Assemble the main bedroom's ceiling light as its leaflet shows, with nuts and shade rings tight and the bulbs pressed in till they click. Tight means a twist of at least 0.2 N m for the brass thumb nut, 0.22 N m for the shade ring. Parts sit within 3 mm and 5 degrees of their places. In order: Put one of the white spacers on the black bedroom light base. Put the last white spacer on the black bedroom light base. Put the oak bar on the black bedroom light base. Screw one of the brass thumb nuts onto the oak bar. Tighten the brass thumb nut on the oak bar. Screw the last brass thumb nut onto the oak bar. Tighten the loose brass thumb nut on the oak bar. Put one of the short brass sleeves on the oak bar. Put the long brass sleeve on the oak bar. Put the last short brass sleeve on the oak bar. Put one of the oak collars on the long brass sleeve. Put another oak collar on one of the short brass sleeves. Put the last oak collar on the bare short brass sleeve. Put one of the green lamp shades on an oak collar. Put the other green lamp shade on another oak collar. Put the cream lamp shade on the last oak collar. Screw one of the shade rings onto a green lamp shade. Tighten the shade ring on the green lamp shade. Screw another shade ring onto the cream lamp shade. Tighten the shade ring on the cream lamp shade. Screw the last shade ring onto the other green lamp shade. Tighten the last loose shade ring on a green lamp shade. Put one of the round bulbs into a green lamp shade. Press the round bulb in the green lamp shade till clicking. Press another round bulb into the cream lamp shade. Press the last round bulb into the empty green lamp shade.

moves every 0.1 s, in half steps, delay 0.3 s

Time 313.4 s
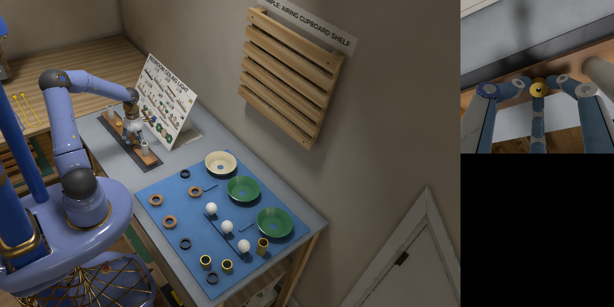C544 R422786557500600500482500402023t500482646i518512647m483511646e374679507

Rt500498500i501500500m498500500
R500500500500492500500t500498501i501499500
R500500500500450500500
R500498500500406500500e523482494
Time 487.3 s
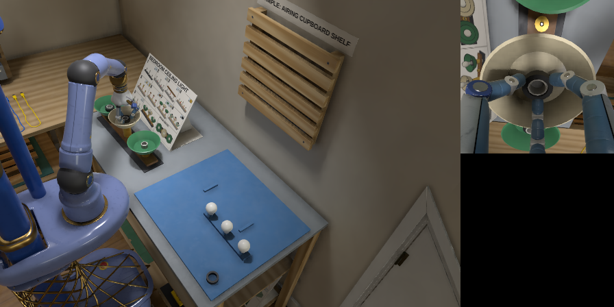C544 R410764571501600499401500483036t500473646i524513646m479513646e402664500

R502500500500624500500
R500500500500624500500i476488488m520485488
R500502500500624500500e470502504
R500502498500624500500
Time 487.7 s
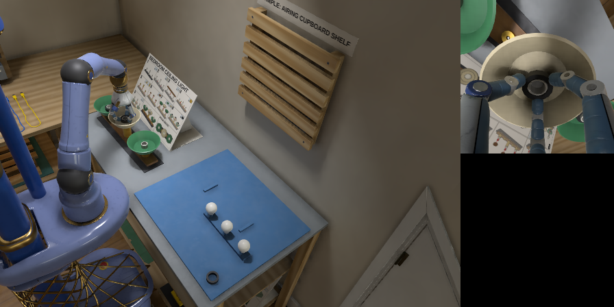C544 R410764571501600500418501558036t500473646i524513646m479513646e397664500

R500502498500624500500
R500502498500624500500
R500502500502624500500
R500502500502624500500
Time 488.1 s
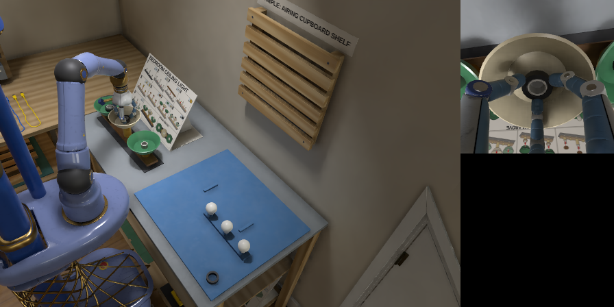C544 R410764571501600499505501600036t500473646i523513646m478512646e392665501

R500500498500624500500e467508506
R500502500500624500500
R498502500500624500500
R500500500500624500500
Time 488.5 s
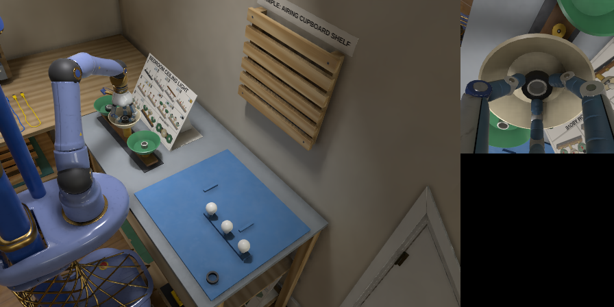C544 R410764571500600500581500558036t500473646i523513646m478512646e387665501

R498502500500622498500
R498502500500624498500e461516507
R498502500500624500500
R500502500500624500500
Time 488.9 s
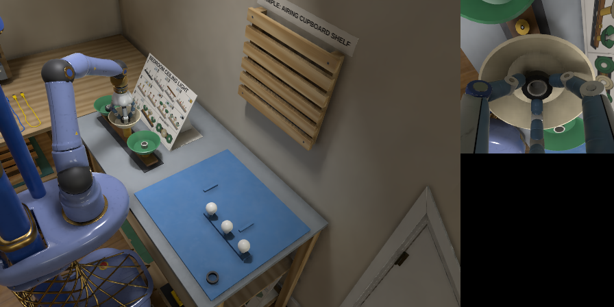C544 R409764571500600500596500473036t500473646i523513646m478512646e380667503

R500502500500624500500i478486488m522486488
R498502500500616498500t500514494i483489492m517489491e459526512
R500500500500574498500t500505498i494496498m506496498
R500502502500530500500t500499500i500501500m499500500
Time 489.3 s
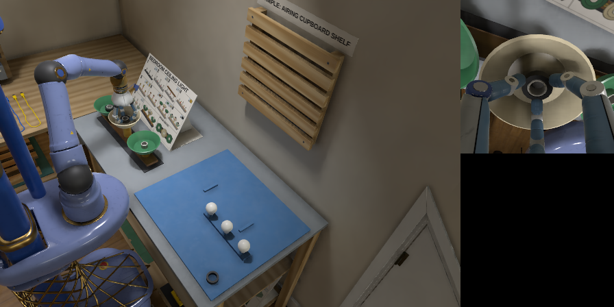C544 R409764571500600500539500408036t500473646i523513646m478512646e373671505

Rt500499500i500501500m499500500
Rt500498500i501501500m498500500
Rt500498500i501501500m498500500
R500500500t500496500i503502500m497501500
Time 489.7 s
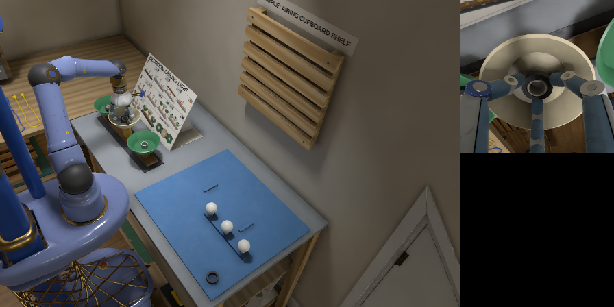C544 R409764571501600500485500401038t500472646i524513646m478513646e368674506

Rt500498500
Rm497502500
Rt500499500
R500500498500492500500i501500500
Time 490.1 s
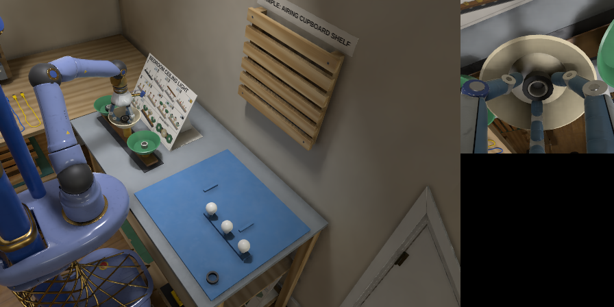C544 R409764571500600500484500401045t500469646i527516646m474514646e368674506

R500500498500452500500m499501500
R502500500500410500500t500499500
R502498502500386500500
R500498500500382500500
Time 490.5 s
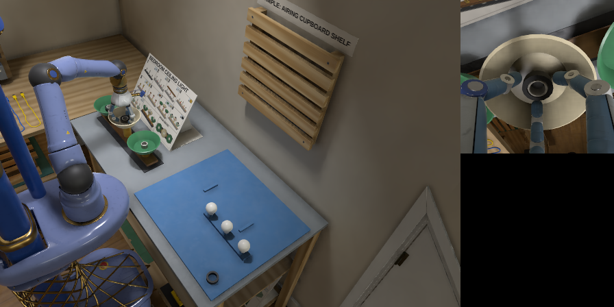C544 R409764571501600500490500401049t500467646i528516646m472516646e368674506

R500498500500380500500
R500498500500380500500
R500498500500382500500e525488493
R502500500500382500500
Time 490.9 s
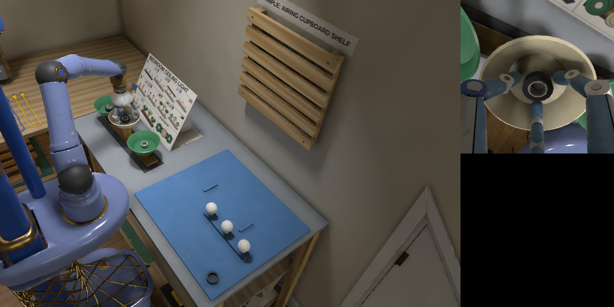C544 R409764571501600500556499417050t500467646i529516646m471516646e375670504

R502500498500382500500
R502498500500382500500
R500498500500384500500
R500498500500382500500
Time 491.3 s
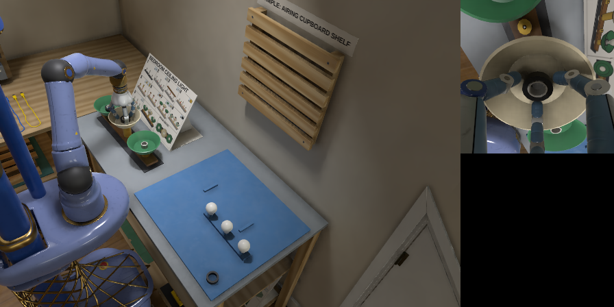C544 R409765571501600500600499500050t500467646i529516646m471516646e381667503

R500500500498382500500
R500500500498382500500e520498498
R500500500500384500500
R500498500500384500500
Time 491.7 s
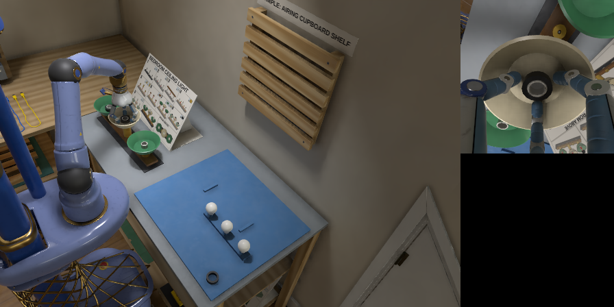C544 R409764571501600500566499575050t500467646i529516646m471516646e387665501

R502498500500382500500
R500500500498382500500
R500500500498382500500
R500498500500382500500e518498499
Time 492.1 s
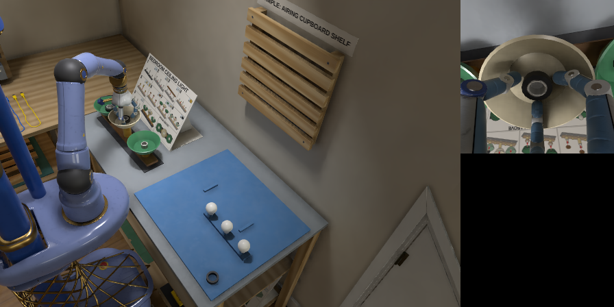C544 R409764571501600500486500599050t500467646i529516646m471516646e392664501

R500498500500382500500
R500500498500382500500
R500500500498382500500
R502498500500382500500
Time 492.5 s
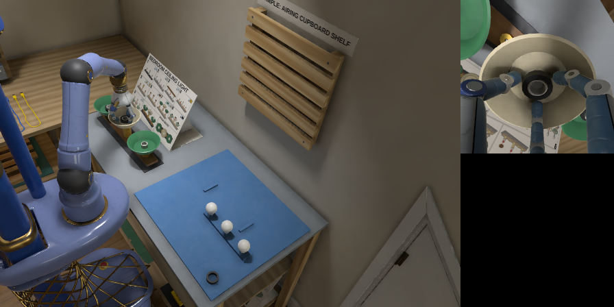C544 R410764571501600500416501554050t500467646i529516646m471516646e397664500

R500498500500382500500
R500500500500382500500t500502500i498499500m502499500e518502499
R500500500500382500500t500504500i496498500m504498500
R500500500500390500500
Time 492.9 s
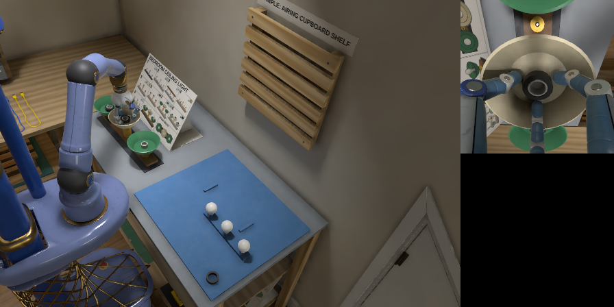C544 R410764571501600500404501472050t500467646i529516646m471516646e402664499

R502498498500430500500t500504500i497498500m503498500
R500500500500472500500t500503499i495497498m505497498
Rt500509497i487492495m514492495
Rt500516493i479488489m522488489
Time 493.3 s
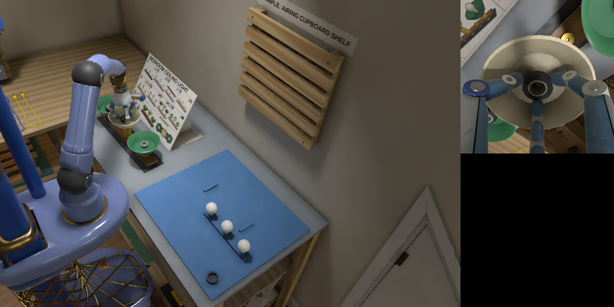C544 R410764571501600499453500412043t500470646i526515646m474515646e406664499

Rt500517493i477487488m523487488
hold
R500498500500508500500i478488489
R500498500500550500500
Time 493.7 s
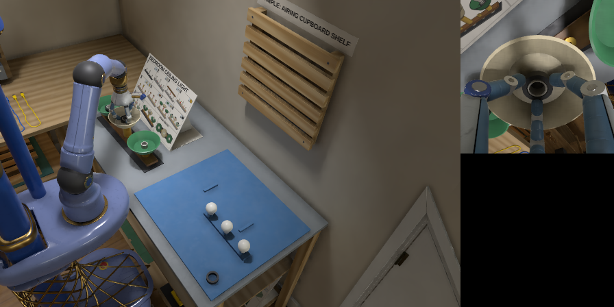C544 R410765571501600499458500409038t500473645i524513645m476513646e407664499

R500498500500596500500
R500498500500620500500
R500498500500624500500e472498503
R500498500500624500500
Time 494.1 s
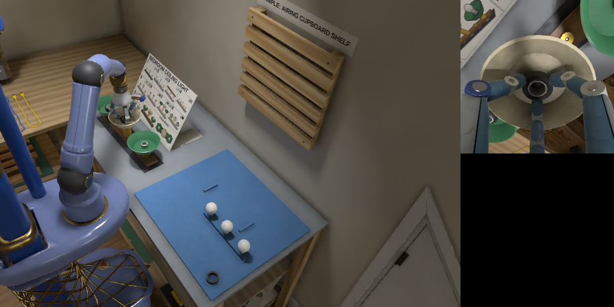C544 R410765571501600499438500422037t500474645i523513645m477513646e406664499

R500498500500624500500
R500498500500624500500
R500498500500624500500
R500498500500624500500
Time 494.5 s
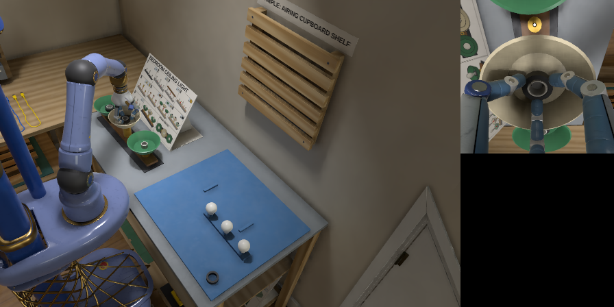C544 R410765571501600499400501499037t500474645i524513645m477513646e401664500

R500498500500624500500e470502504
R500498500500624500500
R500498500502622500500
R500498500502622500500
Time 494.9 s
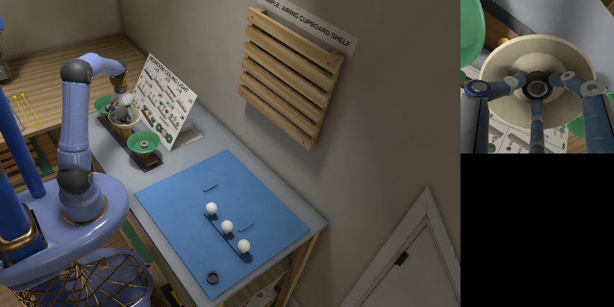C544 R410765571501600499438501578037t500473645i524513645m477513646e397664500

R500498500500624500500
R500498500500624500500
R500498500500624500500e469506506
R500498500500624500500
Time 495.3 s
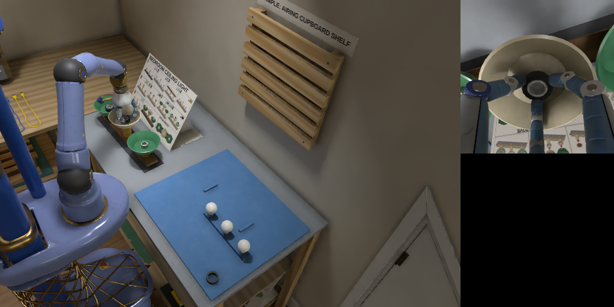C544 R409765571501600500521500598037t500473645i523513645m477513646e391665501

R500498500500624498500
R500498500500624498500
R500498500500622500500
R500498500502622500500e467512506
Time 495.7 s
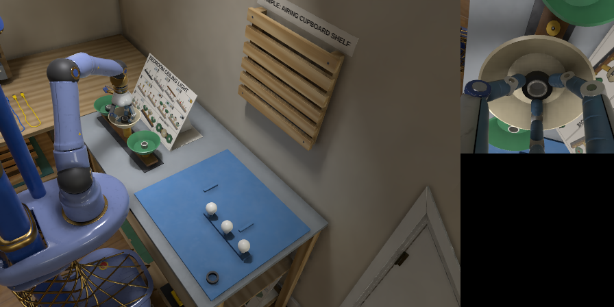C544 R409765571500600499590500543037t500473645i523513645m476513646e386666502

R500500500500624498500
R500498500500624498500
R500498500500624500500
R500500500500622500500
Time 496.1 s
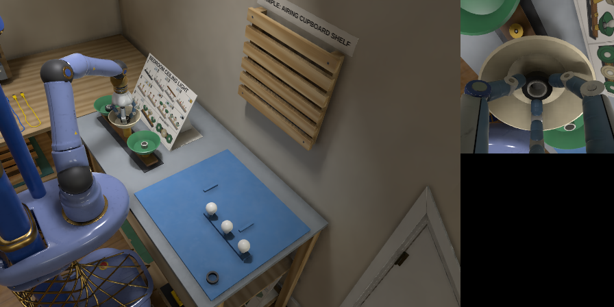C544 R409765571500600500590500457037t500473645i523513645m476513646e380668503

R500500500500624500500e459524512
R500498500500624498500
R500498500500616498500t500512495i483491492m517490492
R500498500500572500500t500504499i494497498m506497498
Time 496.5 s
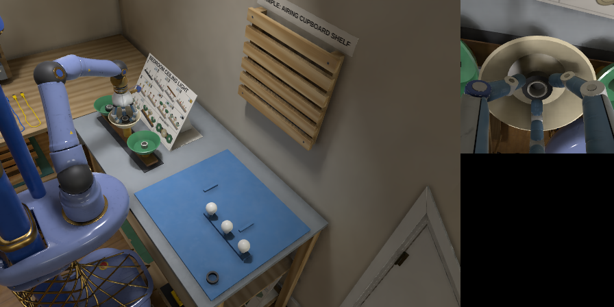C544 R409765571500600500523500403037t500474645i523513645m476513646e373671505

R500498500500528500500t500499500i500501500m499500500
Rt500499500i500501500m499500500
Rt500498500i501501500m499500500
Rt500498500i501501500m498501500
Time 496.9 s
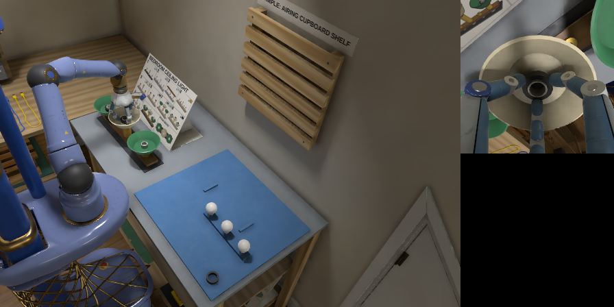C544 R409764571501600500458500409039t500473645i524514646m476514646e366676507

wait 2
R500500498500492500500
R500500498500450500500t500499500i501501500m499501500
R502500500500406500500t500498500i502501500
R502500502500382500500t500498500m498501500
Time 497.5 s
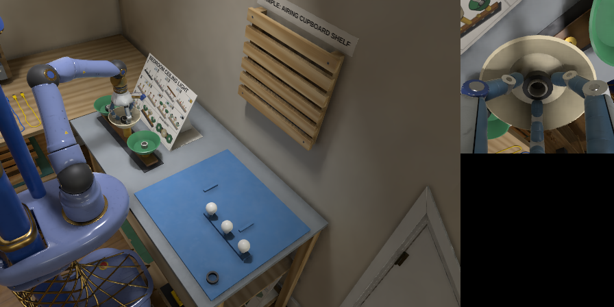C544 R409764571501600500458500409045t500470646i526515646m473515646e366676507

R500500500500378500500t500498501i502501500
R500498498500378500500
R500498500500378500500e529484492
R500498500500380500500
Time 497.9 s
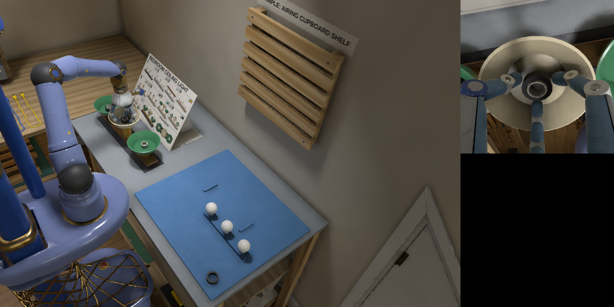C544 R409765571501600500513500401048t500468646i528516646m472516646e371672506

R500500500500380500500
R502498500500378500500
R500498500498378500500
R500498500498380500500
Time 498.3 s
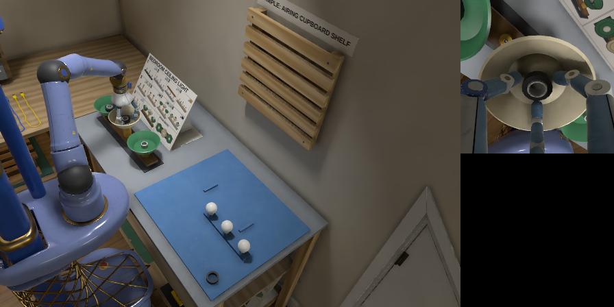C544 R409765571501600500585499447050t500467647i529517646m471516646e377669504

R500500500500378502500e526494495
R500500500500378502500
R500500500500378500500
R500498500500380500500
